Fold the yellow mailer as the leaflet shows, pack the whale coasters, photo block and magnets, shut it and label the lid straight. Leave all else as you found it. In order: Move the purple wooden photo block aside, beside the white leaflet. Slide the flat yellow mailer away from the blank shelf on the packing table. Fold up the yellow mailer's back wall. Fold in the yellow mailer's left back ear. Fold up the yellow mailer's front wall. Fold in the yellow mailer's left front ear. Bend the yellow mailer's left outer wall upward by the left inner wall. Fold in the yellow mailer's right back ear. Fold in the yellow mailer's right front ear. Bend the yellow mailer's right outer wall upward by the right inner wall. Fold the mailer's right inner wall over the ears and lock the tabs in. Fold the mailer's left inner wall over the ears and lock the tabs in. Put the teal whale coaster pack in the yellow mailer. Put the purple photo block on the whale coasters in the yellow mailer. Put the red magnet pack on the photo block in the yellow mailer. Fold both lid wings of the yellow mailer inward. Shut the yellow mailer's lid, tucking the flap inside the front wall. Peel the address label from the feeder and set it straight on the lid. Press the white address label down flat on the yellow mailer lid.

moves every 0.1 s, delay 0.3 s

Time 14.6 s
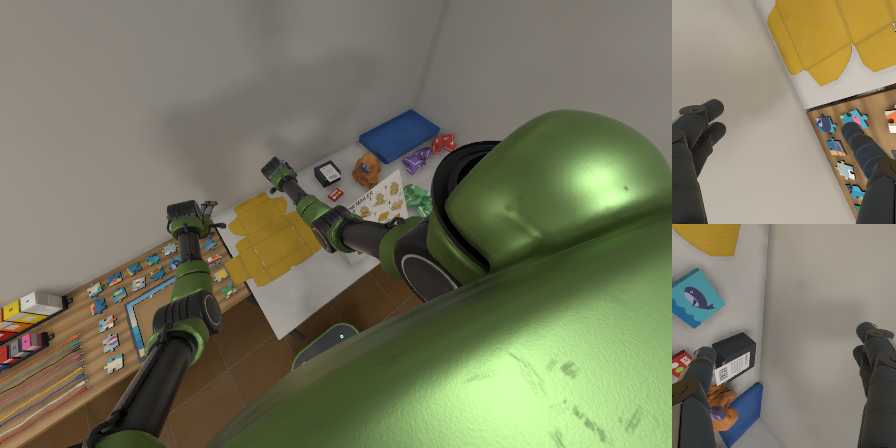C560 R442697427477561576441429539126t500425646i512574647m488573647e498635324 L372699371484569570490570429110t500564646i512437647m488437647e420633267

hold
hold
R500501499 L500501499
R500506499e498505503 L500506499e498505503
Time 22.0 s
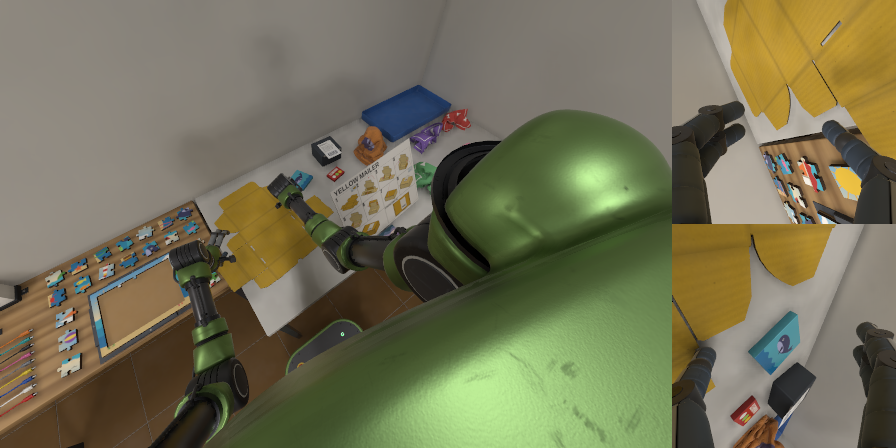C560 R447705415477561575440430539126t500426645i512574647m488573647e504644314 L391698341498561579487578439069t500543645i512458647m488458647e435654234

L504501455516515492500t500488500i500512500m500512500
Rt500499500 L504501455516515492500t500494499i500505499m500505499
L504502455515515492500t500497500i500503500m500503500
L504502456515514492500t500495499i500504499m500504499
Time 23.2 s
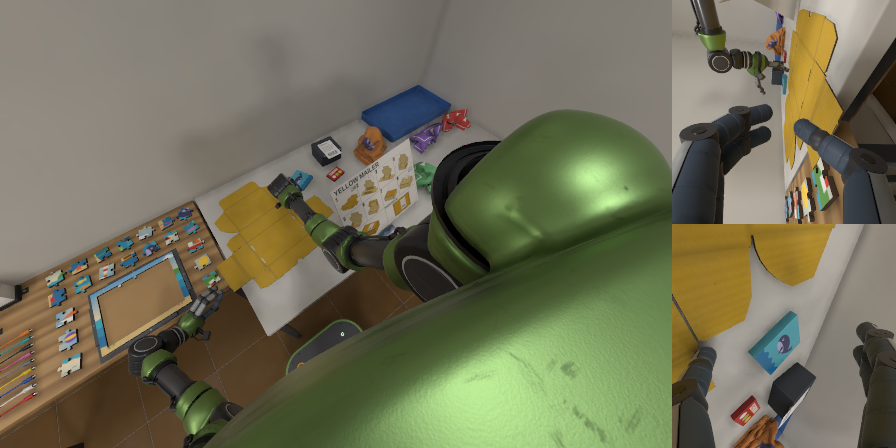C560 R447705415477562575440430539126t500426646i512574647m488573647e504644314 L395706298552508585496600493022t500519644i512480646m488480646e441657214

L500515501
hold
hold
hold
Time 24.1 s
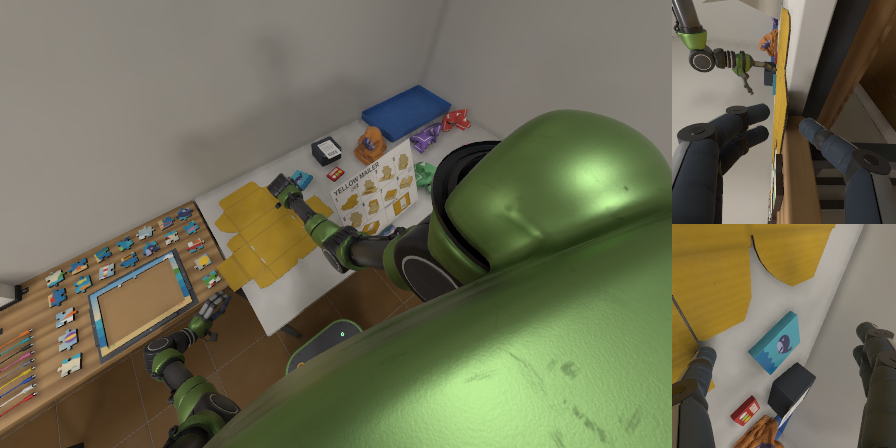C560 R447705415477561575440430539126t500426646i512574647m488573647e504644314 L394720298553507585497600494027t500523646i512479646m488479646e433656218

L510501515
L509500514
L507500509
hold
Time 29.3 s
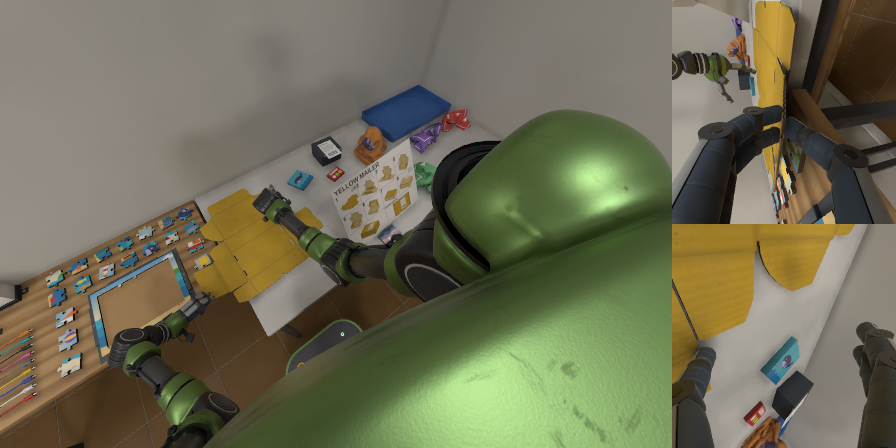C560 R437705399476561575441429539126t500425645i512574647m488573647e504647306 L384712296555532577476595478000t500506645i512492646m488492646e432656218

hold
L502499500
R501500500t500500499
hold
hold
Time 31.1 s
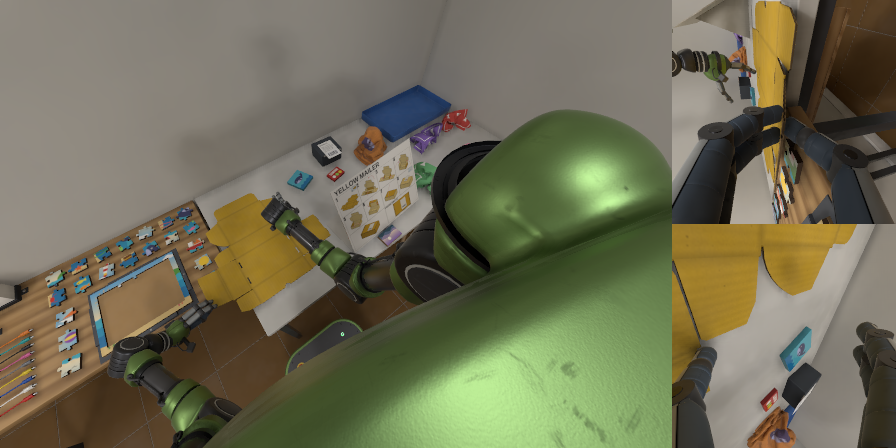C560 R447705388476561575441430539126t500426645i512574647m488573647e515653295 L389712288558532575475595479000t500506645i512492646m488492646e437657215

R520500474 L518505473503501496500
R520500475t500498500 L518509474505500494500
R519499475 L517512474506500492500
R519500475t500498499 L517514474506500491500
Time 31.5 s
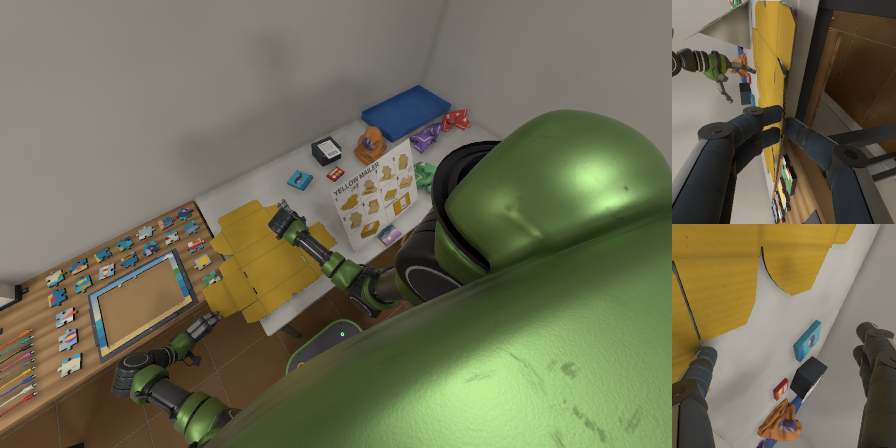C560 R454705378476561575441429539126t500427646i512574647m488573647e523656287 L396712278559531575475595480000t500506645i512492646m488492646e446657211

R519500475 L517514474506501491500
R519500474 L517511473505501493500
R518500473t500498499 L517508472504500495500
R517500472t500498499 L517505471503500496500
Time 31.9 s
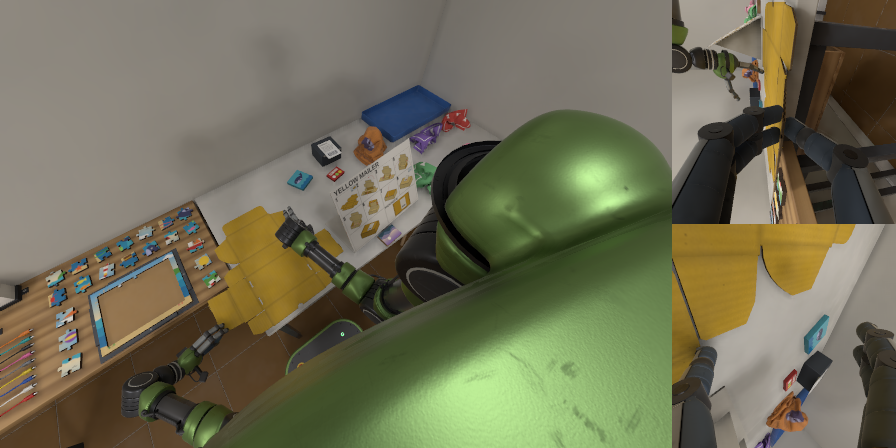C560 R460705369476561575441429539126t500426646i512574647m488573647e531657280 L402716269561521577484598486000t500506645i512492646m488492646e449657211

R517500471 L518505471502500497500
R517500471 L518504471502501497500
R517500471 L517504472
R515500474 L515503474501501498500
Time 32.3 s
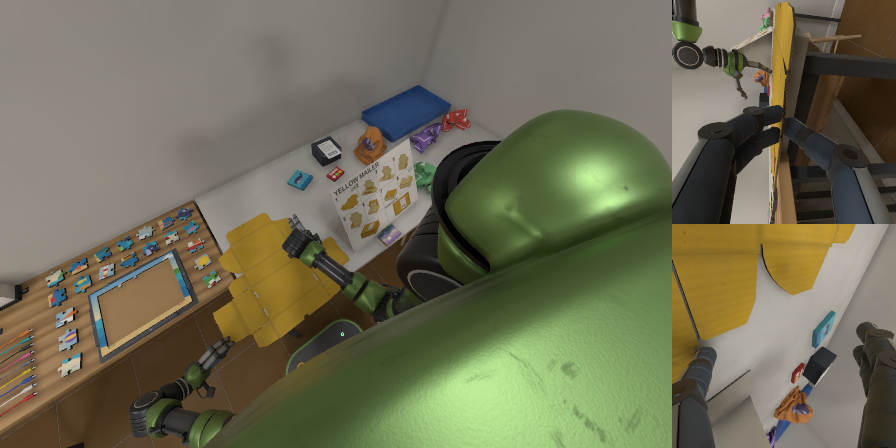C560 R467705360476561575441430539126t500426646i512574647m488573647e539657274 L408719259562511578492599492000t500506645i512492646m488492646e452657211

R513500477 L513502477
R511500481 L511501481
R510500484 L509500484500500500500
R506500490 L506500490
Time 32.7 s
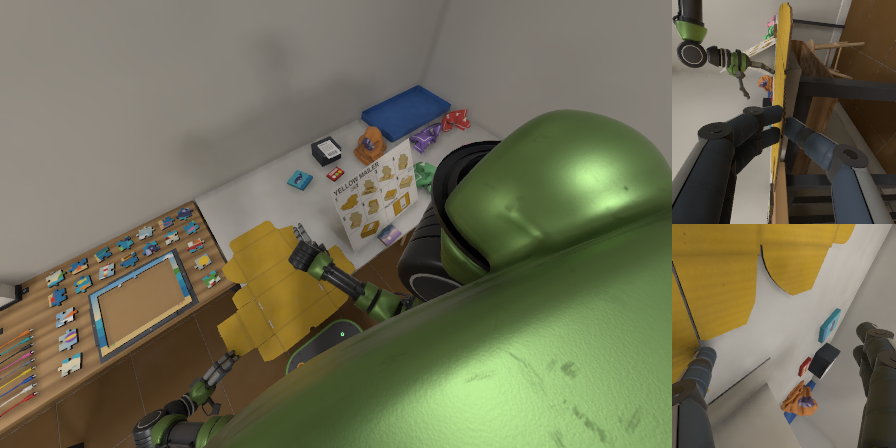C560 R472705350476561575441429539126t500426645i512574647m488573647e548656269 L413721249563508577495600494000t500506645i512492646m488492646e455657212

R504500495
hold
hold
hold
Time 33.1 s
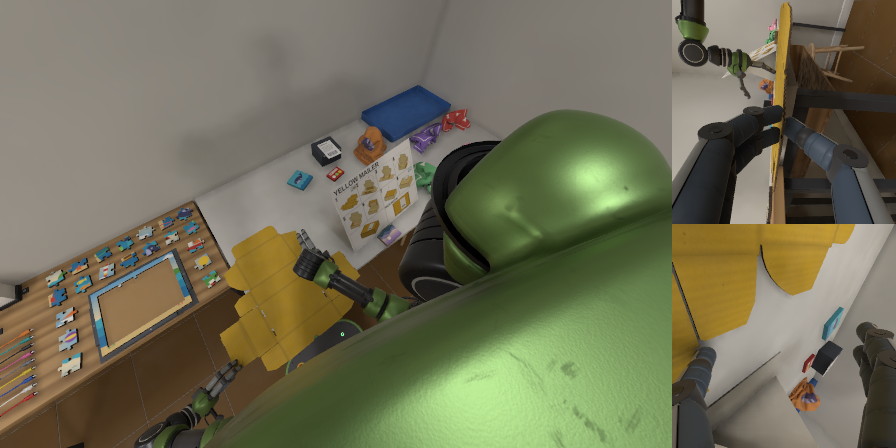C560 R476705344476561575441429539126t500426645i512574647m488573647e554655267 L417721243563507578496600495000t500506645i512492646m488492646e456657213

hold
R496488504t500504500i500496500m500496500 Lt500485493i500514494m500514494
R493477507500499500500t500512500i500488500m500489500 Lt500495498i500505498m500505498
R489474503502494497500t500513500m500489499 Lt500501500i500499500m500499500
R489481494503489493500t500511500i500490499m500490499 L499499498t500502500i500498500m500498500
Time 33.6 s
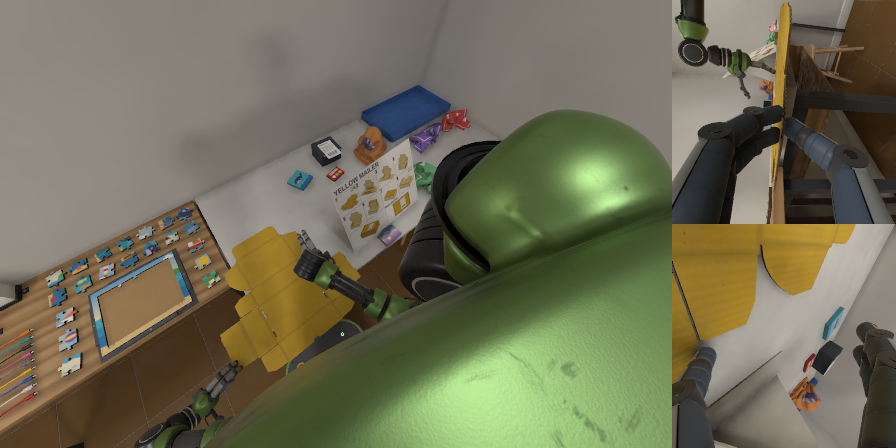C560 R476705344476561575441430539126t500426645i512573647m488573647e554655267 L417721243563507578496600494000t500506645i512492646m488492646e456657213

R488490485504485490500t500503501i500499500m500499500 L492498488t500503500i500497500m500497500
R488495482505484488500t500512501i500491501m500492501 L484496479t500503500i500496500m500496500
R488498481505483488500t500502500i500499500m500498500 L482486476t500514500i500488500m500488500
R487499481505483488500t500509501i500493501m500492501 L485474482t500521500i500480500m500481500
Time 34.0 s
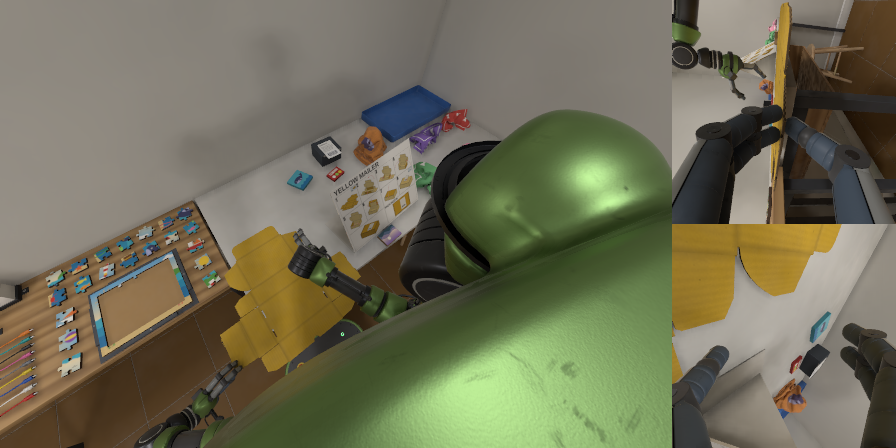C560 R472697344473561575434432532104t500439646i512560647m488560647e552655268 L417721243563507578496600494002t500509645i512490646m488490646e456657213

R488500481505483488500t500496499i500501499m500501499 L489462495500501501500t500521500i500481500m500481500
R489500482505484488500t500496499 L491457509500501503500t500514500
R489500482505483488500 L488465529500502505500
R489499483504484489500 L485477546499503507500
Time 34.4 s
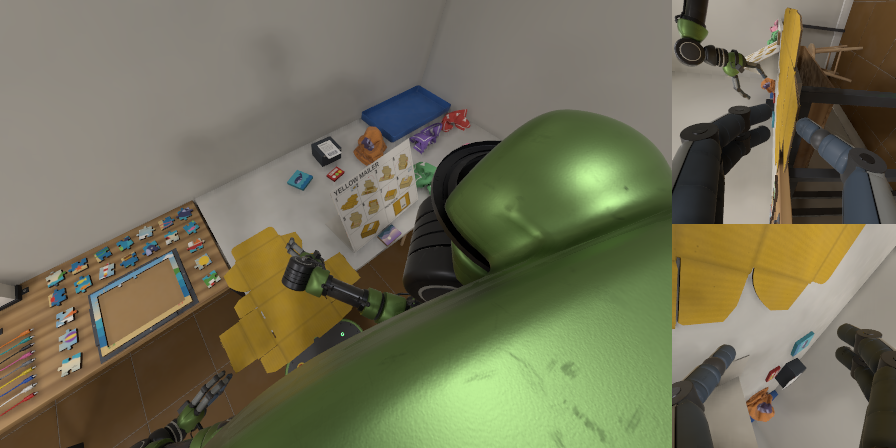C560 R468696337467561572420442513093t500446647i512556648m488556647e553655271 L411715236563507578495600494030t500524646i512477646m488477646e452657213

R492499488503489493500 L481486557499504509500
R496499494 L479490560499504510500
L479490560499503510500
L480490560498503510500
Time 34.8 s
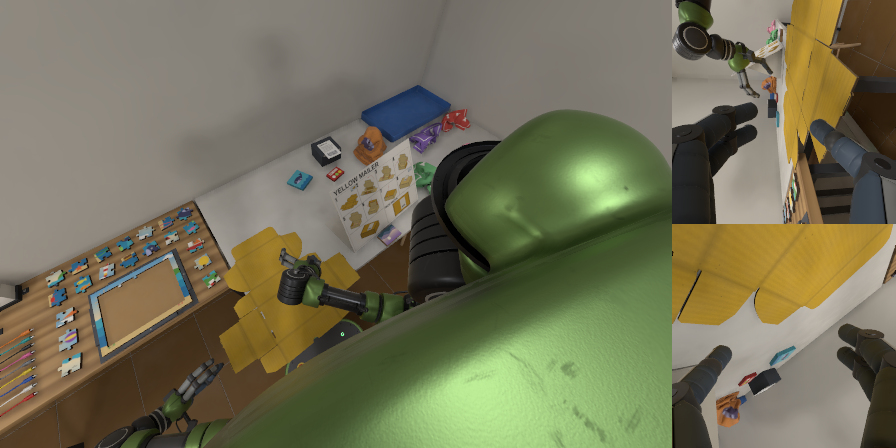C560 R463696330462562568412454492099t500441645i512558647m488558646e553656273 L406704247564513575488599493049t500534646i512468646m488467646e455657212

R501500500500500500500 L480490561498503511500
L481491558499503510500
L487493540500501507500
L494496520
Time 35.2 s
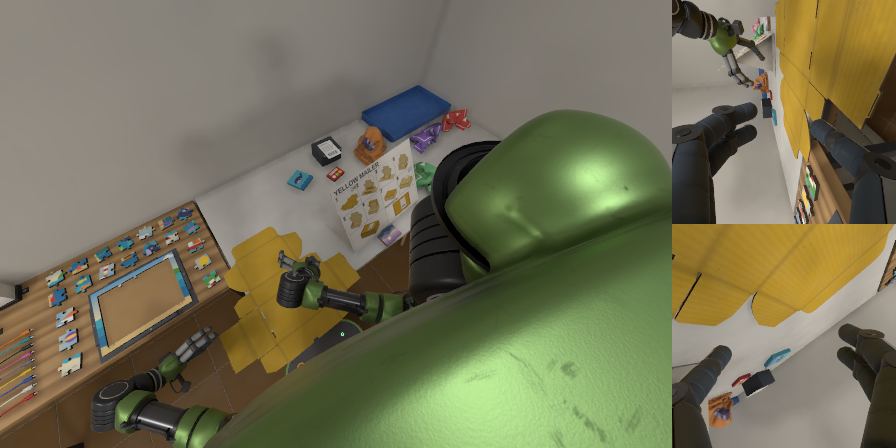C560 R462696330461562568411455490100t500441645i512558647m488558646e553656274 L398701268566523571476597492049t500534646i512467646m488467646e450657211

hold
hold
L501500499500500500500
hold
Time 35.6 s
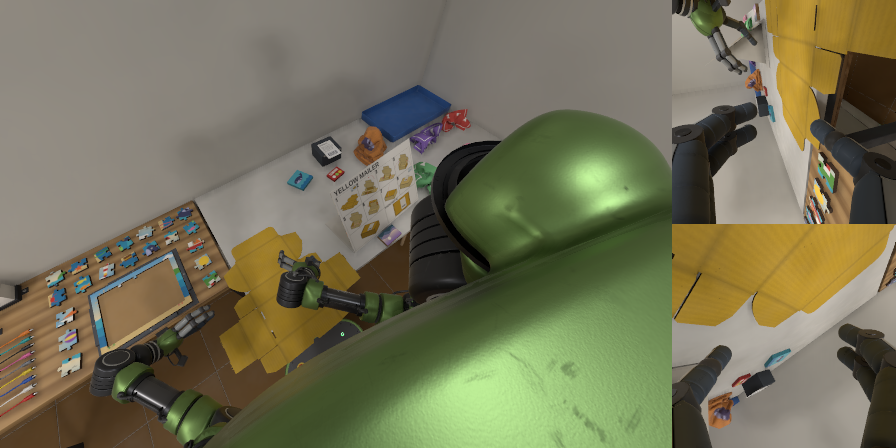C560 R463697330461562568411456490100t500441645i512558647m488558646e553656273 L394699281566529570468594492049t500534646i512467646m488467646e443657212

hold
hold
R501500500
hold
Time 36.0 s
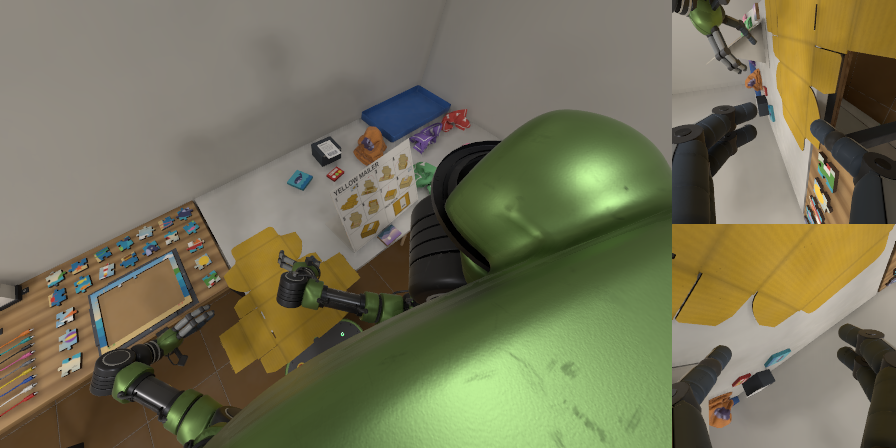C560 R462697330461562568411455490100t500441645i512558647m488558646e553656274 L394699281566529570468594491049t500534646i512467646m488467646e443657213

hold
R501497500 L501497499
R501490500e500491500 L501490500e500491500
R501481500e500482500 L501482500e500482500
R501475499e500475500 L501475500e500475500
R501475499e500474500 L501475499e500474500
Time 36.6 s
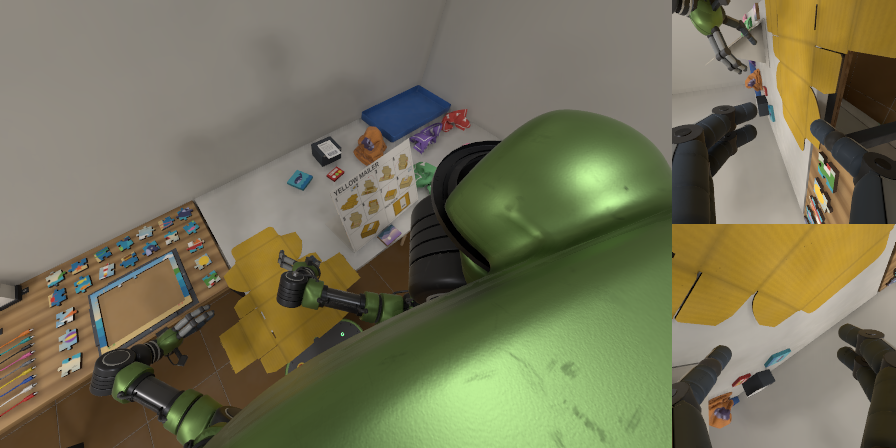C560 R463696330461562568411455490100t500441645i512558647m488558646e553656273 L394698281566529570468594491049t500534646i512467646m488467646e443657213

R501479499e500478500 L501479499e500478500
Re500486500 L501488499e500486500
hold
hold
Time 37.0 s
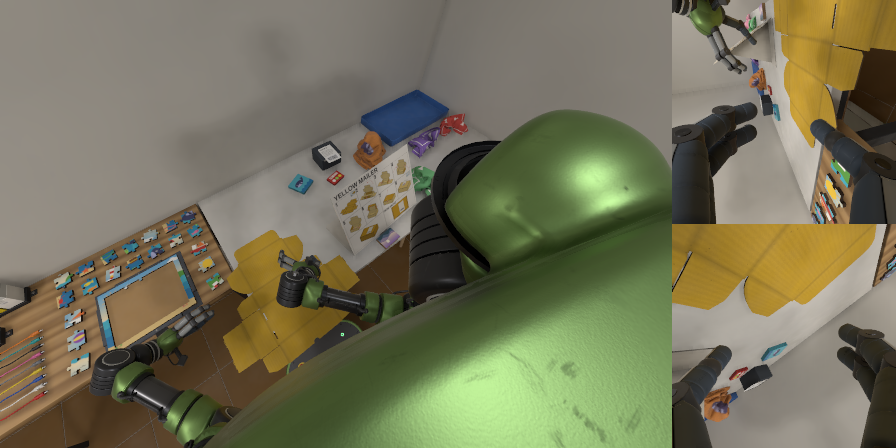C560 R463696330461562568411455490100t500441645i512558647m488558646e553657273 L394698281566529570468594492049t500534646i512467646m488467646e443659213

hold
B497500500
B487501500
L501498499 B472503501
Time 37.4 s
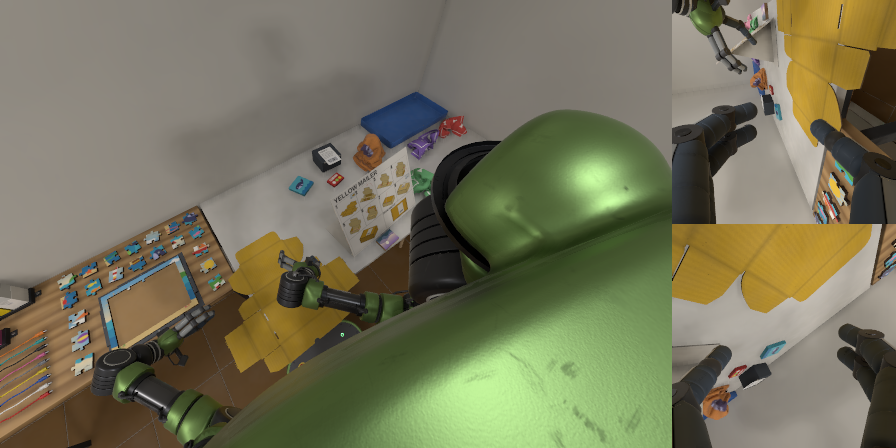C560 R463697330461562568411455490100t500441645i512558647m488558646e553656273 L394699281566529570468594491049t500534646i512467646m488467646e443657213

B458505501
R503496494 B448506501
B443506501
B443506502
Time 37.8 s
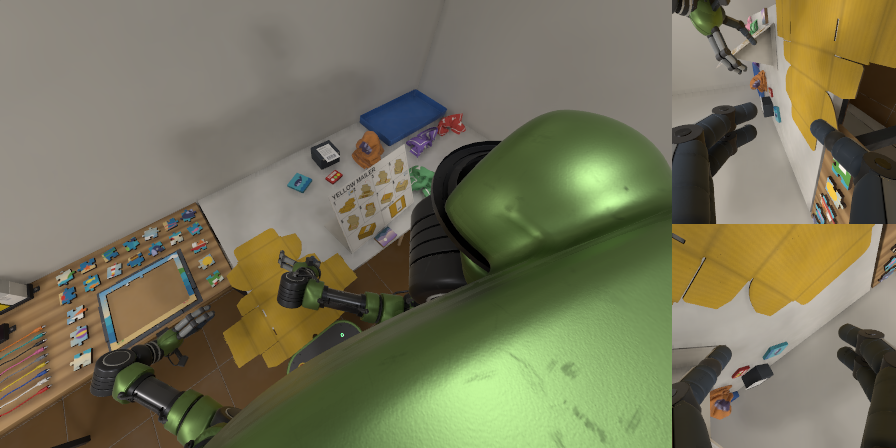C560 R464697328461563568411456490100t500441645i512558647m488558646e554655272 L395699279566529570468594491049t500534646i512467646m488467646e444657211

B448506502
B457505501
B470503500
B486502500
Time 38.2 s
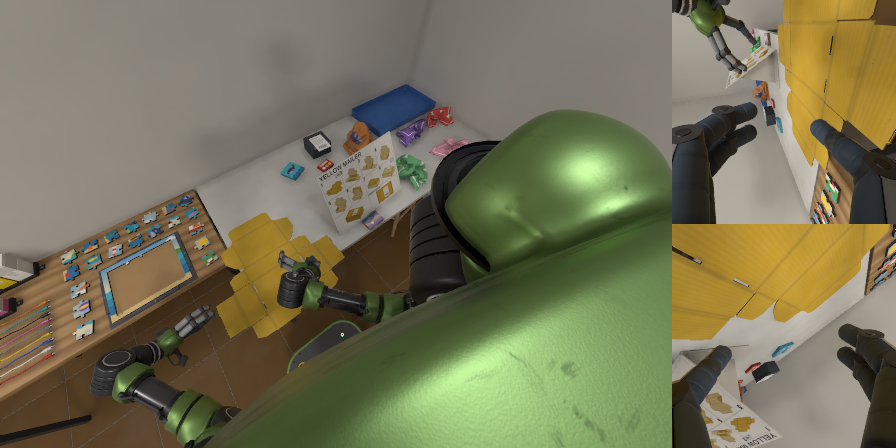C560 R462696330461562568411455490100t500441645i512558647m488558646e551656278 L393698281566528570468594492049t500534646i512467646m488467646e441657217

hold
hold
hold
hold
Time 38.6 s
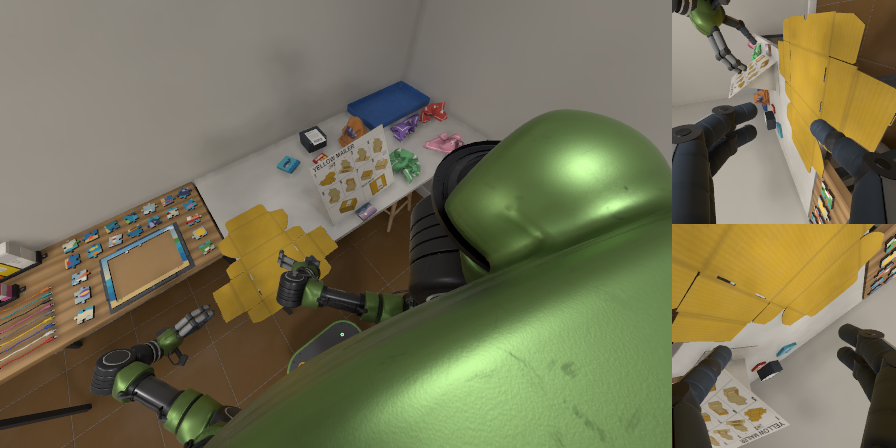C559 R462696331461562568411455490100t500441645i512558647m488558646e552656276 L393698282565528570468594492049t500534646i512467646m488467646e441657215

hold
R498507490502494496500 L496504515500501503500 B500500500
R493518486503488492500 L489512535499502506500
R488526483504484489500 L482518550498503509500
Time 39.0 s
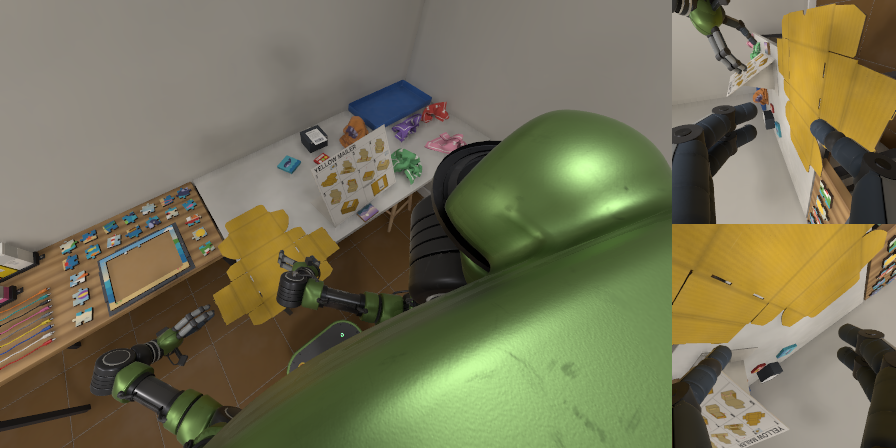C560 R463697329461562568411456490100t500441645i512558647m488558646e554656273 L394699280566529570468594491049t500534646i512467646m488467646e443657212

R488528483505484488500 L481519552498503509500
R488527482505484488500 L482518551498503509500
R489526481505483489500 L484518550498503509500
R490525480504483489500 L484517550499503510500
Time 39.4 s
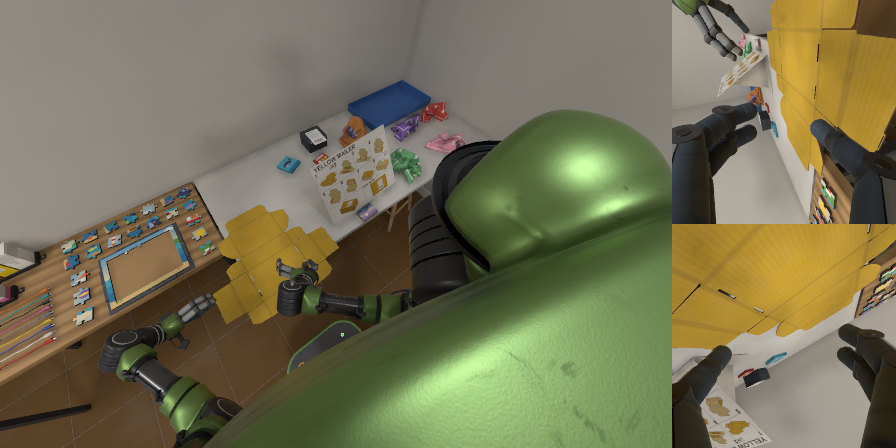C560 R459703325458564565410465476100t500441645i512558647m488558646e553656275 L389703293565534567461592491049t500534646i512467646m488467646e437657216

R490526480504483489500 L484517550499502510500
R489526481504484488500 L483518550498502510500
R489525482504484489500 L484517548498502509500
R493517487503489492500 L489511533499502507500
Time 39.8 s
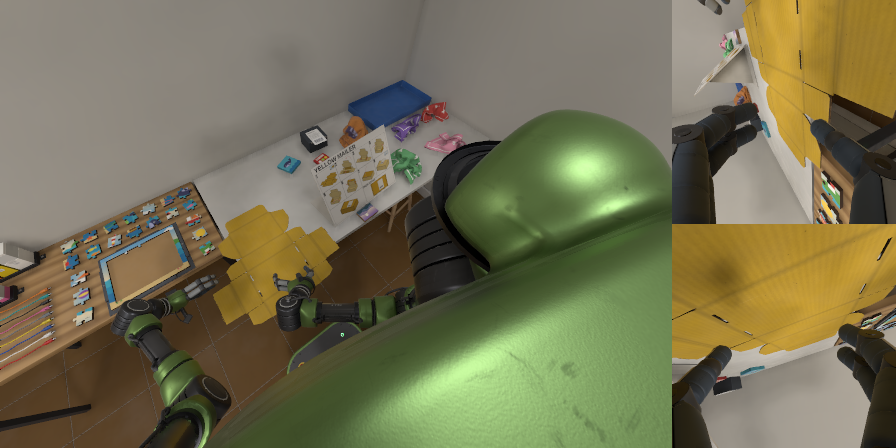C560 R455713318455566560413480456100t500441645i512558647m488558646e550656277 L383710311564542564451587492049t500534646i512467646m488467646e425654226

hold
hold
hold
hold
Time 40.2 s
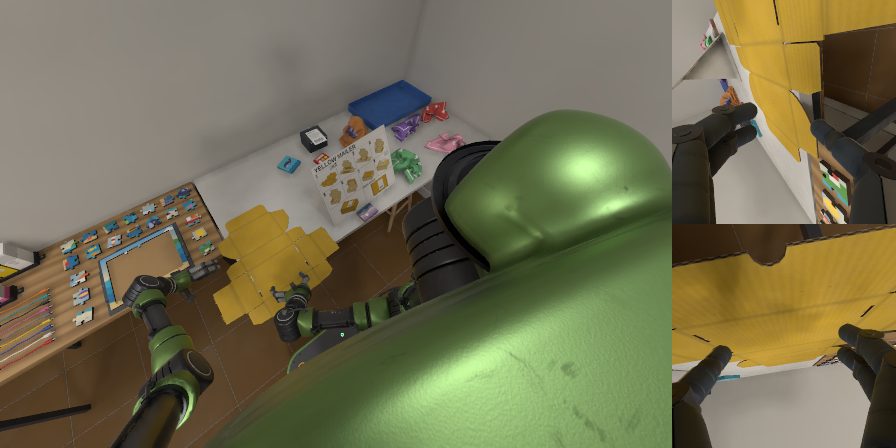C560 R452721312453569555420493441100t500441645i512558647m488558646e547657277 L378716326562549561443582492049t500534646i512467646m488467646e416648238

hold
hold
L500500500
L500500500
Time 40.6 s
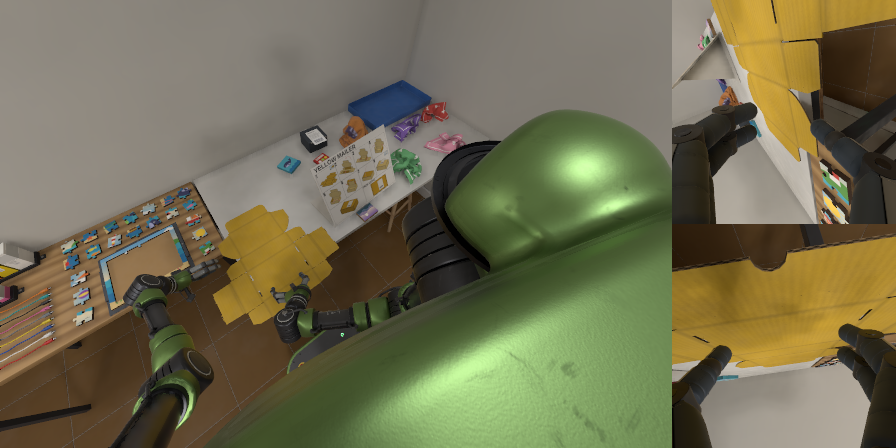C560 R452721312453569555420493440100t500441645i512558647m488558646e546657278 L378716326561550561442581492049t500534646i512467646m488467646e415648239

hold
hold
R500509497 L502503500
R499518495 L504507500
R499521495 L505510500
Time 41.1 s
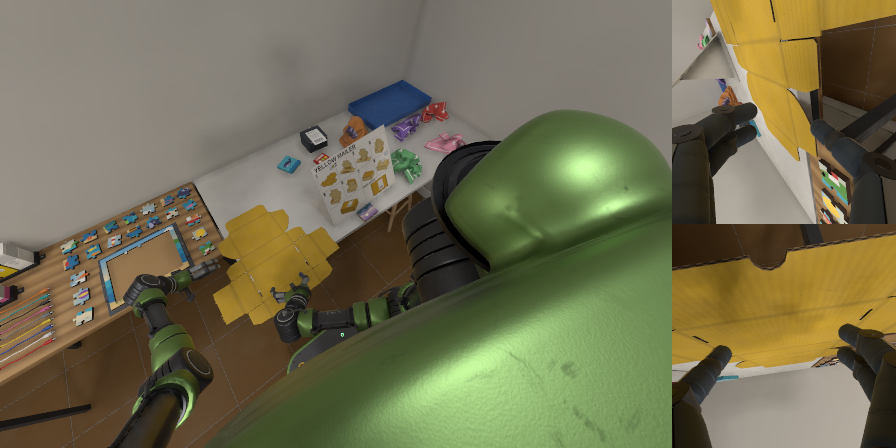C560 R452721312453569555420493440100t500441645i512558647m488558646e546657278 L378716326561550561442581492049t500534646i512467646m488467646e415647239

R499517496 L505510500
R500513497 L504507500
R501511498 L505503501500501500500
R502508499 L514500508500506500500
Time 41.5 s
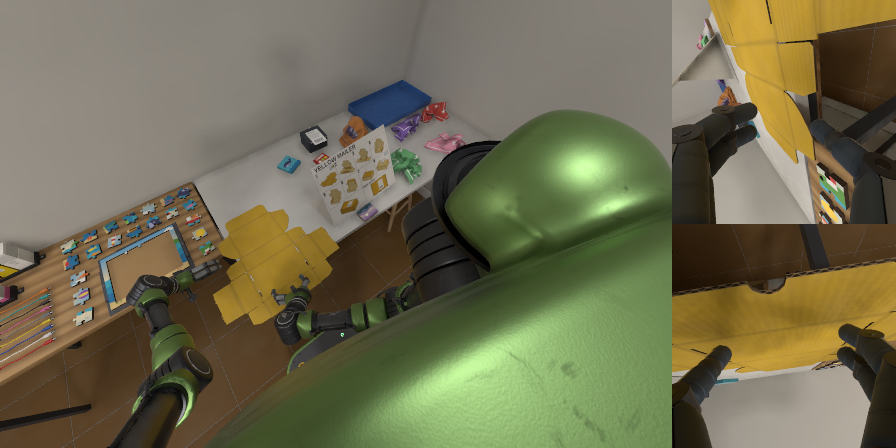C560 R451726311453569555420493440100t500441645i512558647m488558646e544657278 L378719327561550561442581492049t500534646i512467646m488467646e415647240

L525500514500511500500
L533500518500513500500
L535499519500512500500
L535499518500511500500
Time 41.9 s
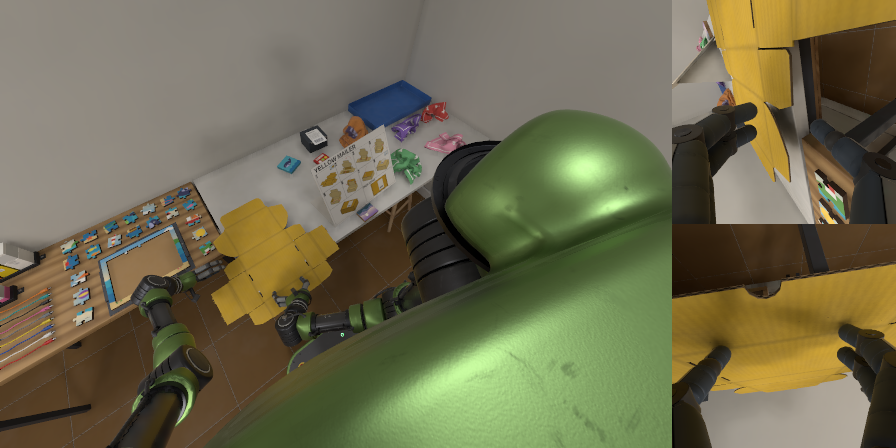C560 R451730311453569555420493440100t500441645i512558647m488558646e543657278 L380721328563550560442581493049t500534646i512467646m488467646e415647241

L534499515500509500500
L530500513500506500500
L525500510
L517500506
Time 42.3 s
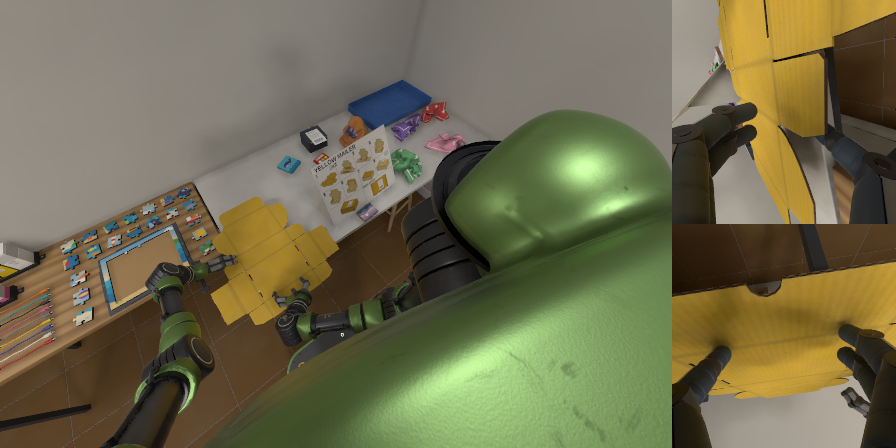C560 R451730311453569555420493440100t500441645i512558647m488558646e543657277 L392721334571550550442581502049t500534646i512467646m488467646e416645246

hold
hold
hold
hold
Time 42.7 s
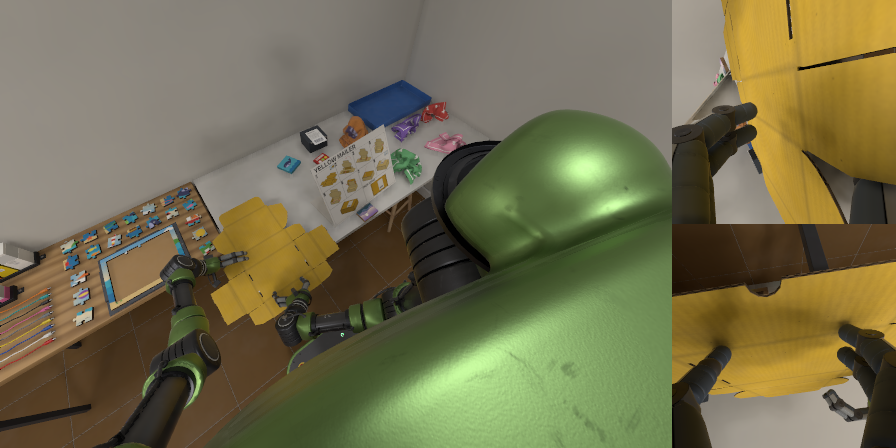C560 R451730311453569555420493440100t500441645i512558647m488558646e542657277 L401721338574550546442581505049t500534646i512467646m488467646e419645248

Rt500501501
hold
L502499499
hold
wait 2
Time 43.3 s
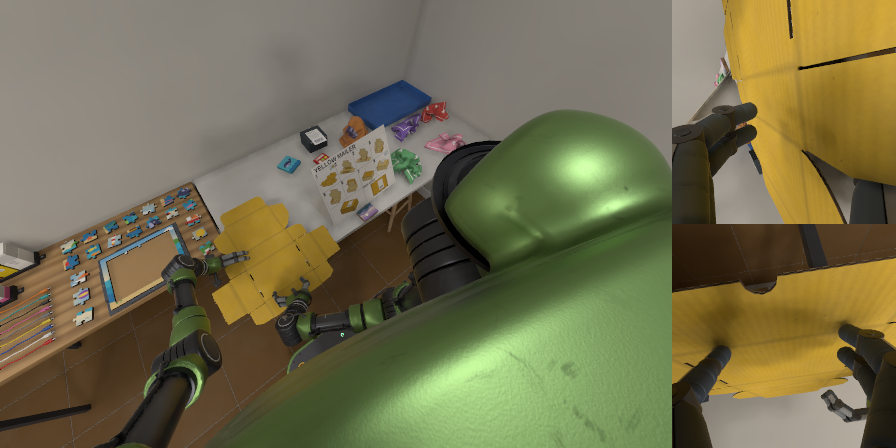C560 R451730311453569555420493441100t500440646i512558647m488558646e543657278 L402721338574550546442581505050t500534646i512467646m488467646e419645248

R500494500t500502500
R499487502
R496480506t500501499
R493477511t500499499
R485479520
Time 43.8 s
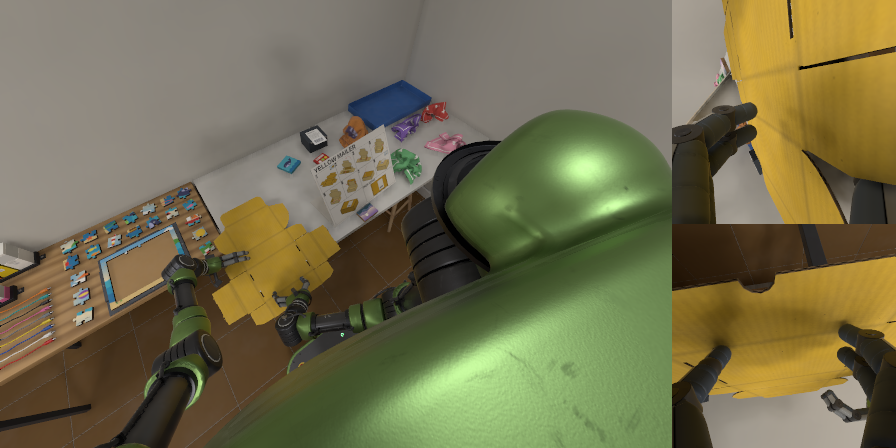C560 R451730311453569555420493440100t500441646i512558647m488558646e543657278 L402721338574550546442581505050t500534646i512467646m488467646e419646248

R478484530t500499500
R473490537
R472494539
R475500534
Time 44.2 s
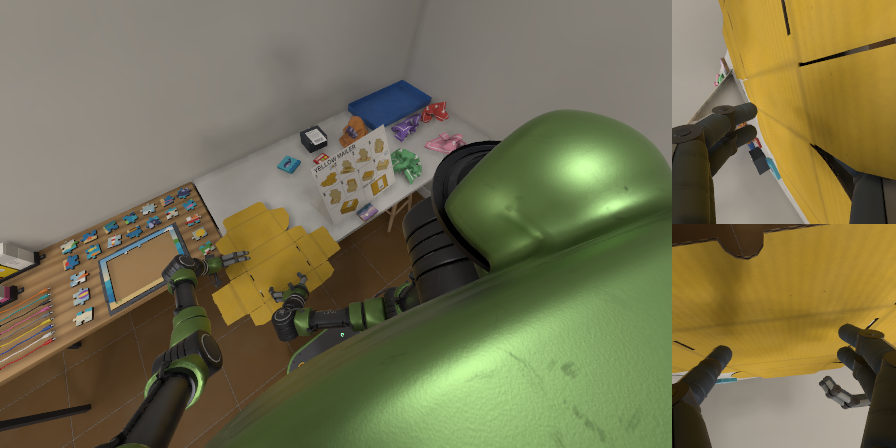C560 R448723314453569555420493440099t500441645i512558647m488558646e543657277 L402721338574550546442581505050t500534646i512467646m488467646e419646248

R481506526 Lt500500499
R489511515
R496514506
R500516501
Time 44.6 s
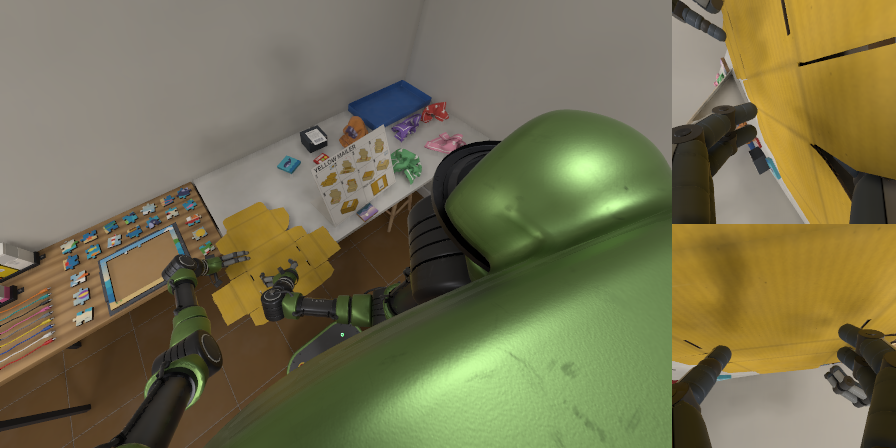C560 R439720328453569555420493440100t500441645i512558647m488558646e534657277 L402721338574550546442581505050t500534646i512467646m488467646e419646248

R501517499
R501512499
Lt500498500
Ri500501500
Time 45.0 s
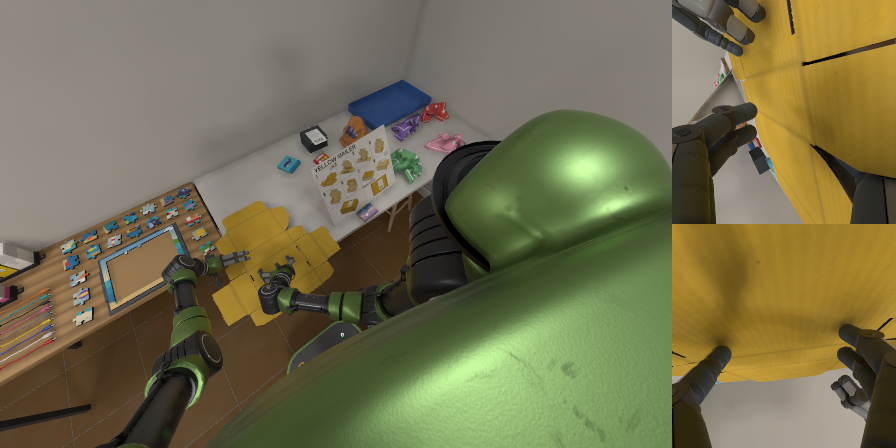C560 R436725332453569555420493440100t500441645i512558647m488558646e528657278 L402721338574550546442581505050t500535645i512467646m488467646e419646248

Lt500495500
hold
L500496500t500494500
L503487496502502502500t500494500
